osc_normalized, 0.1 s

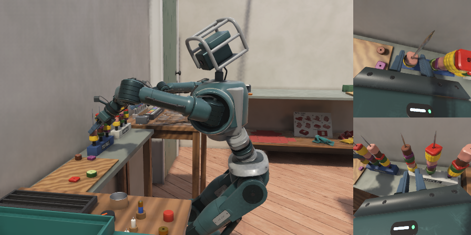R 528 -281 950, 79 35 -50, 41 -91 -1, 16. L 609 68 899, 69 0 -72, 0 -100 0, 40. Base. Camera -26 1418 1264, 17 -96 -21, -99 -17 0

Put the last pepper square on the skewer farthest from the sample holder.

[0.000, 0.000, 0.000, 0.000, 0.000, 0.000, 0.70, -0.020, 0.001, 0.003, 0.000, 0.000, 0.000, 0.19, 0.000, 0.000, 0.000]
